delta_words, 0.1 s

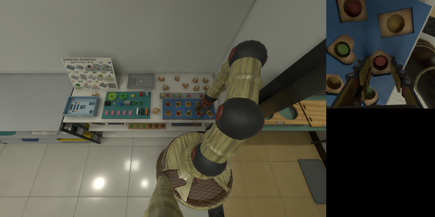R 314 1010 421, 0 100 1, 38 1 -92, 40. Base. Camera 1866, 0 91 41, 100 0 0

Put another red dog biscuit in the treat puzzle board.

R right 4 up 9 away 16 tipaway 0 B500500500
